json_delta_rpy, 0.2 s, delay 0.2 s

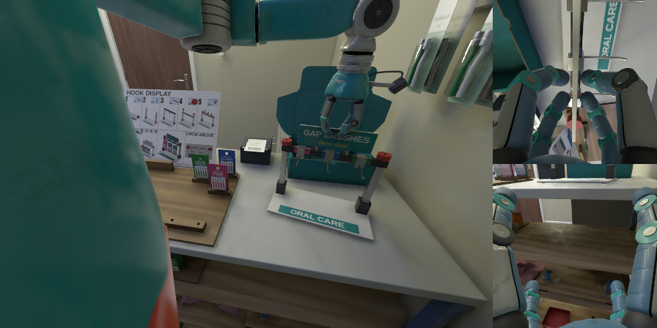R 301 -62 815, 48 88 5, 62 -30 -73, 126, tips 0 -73 123, 72 0 123, 0 72 123, -72 0 123. L 528 311 1076, 0 3 -100, -15 -99 -3, 20, tips 0 17 122, 17 0 123, 0 -16 122, -17 0 123. Base. Head 57 30. Camera 125 76 1226, 47 73 -50, 84 -54 0

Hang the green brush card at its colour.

{"left": {"position": {"x": 0.1, "y": -0.6, "z": 10.4}, "grip": 0.19}}
